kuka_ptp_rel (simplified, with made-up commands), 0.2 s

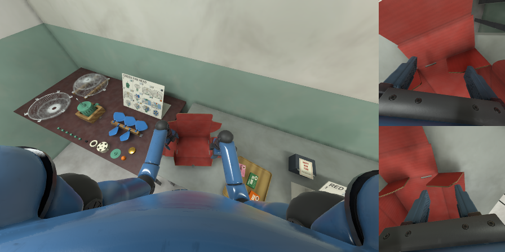R joints -10 -3 108 7 -103 -79, 402 -131 120, -1 12 -99, -100 -2 0, 50. L joints -4 6 89 9 -93 -114, 478 152 80, 2 -15 -99, 87 -48 9, 94. Torso joints 777. Base. Camera 95 4 911, 54 4 -84, 7 -100 0

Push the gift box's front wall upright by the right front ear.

R: PTP_REL {A1 0.29, A2 0.66, A3 -2.54, A4 -0.06, A5 1.70, A6 -1.27}
L: PTP_REL {A1 0.02, A2 0.00, A3 -0.60, A4 0.01, A5 0.57, A6 -0.10}
L: GRIP(94.0)
